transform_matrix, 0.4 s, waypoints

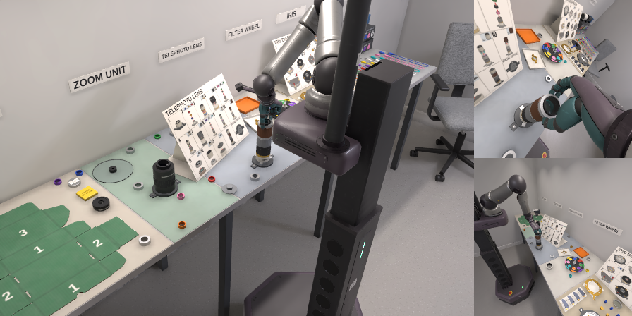R 393 -125 191, 1 0 -100, 37 -93 0, 51, tips 15 12 124, 24 78 125, 7 79 125, -10 43 56, -22 42 51. Base. Camera -538 1065 1056, 55 -61 -57, -73 -69 3
matrix: 0.930 0.366 0.007 0.393 0.366 -0.930 0.004 -0.125 0.008 -0.001 -1.000 0.191; gripper: 0.051; thumb: 0.015 0.012 0.124; index: 0.024 0.078 0.125; middle: 0.007 0.079 0.125; ring: -0.010 0.043 0.056; little: -0.022 0.042 0.051
base: 0.000 0.000 0.000

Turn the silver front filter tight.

matrix: 0.802 -0.598 -0.002 0.393 -0.598 -0.802 0.001 -0.122 -0.002 0.000 -1.000 0.191; gripper: 0.036; thumb: 0.016 0.031 0.122; index: 0.023 0.071 0.124; middle: 0.007 0.071 0.123; little: -0.021 0.042 0.051
